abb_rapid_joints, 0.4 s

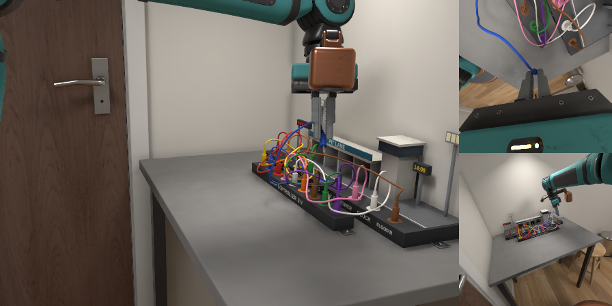R joints 1 6 92 -15 87 113, 701 -64 178, -8 -25 -96, 92 -38 2, 10. Camera 292 -757 342, 31 92 -25, 95 -32 1
MoveAbsJ [0.6,5.9,92.0,-14.8,86.8,113.3], vmax, fine, tool0;
g_MoveTo 10.1;

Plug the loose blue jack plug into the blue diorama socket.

MoveAbsJ [0.4,3.9,95.2,7.4,69.5,144.9], vmax, fine, tool0;
g_MoveTo 0.0;
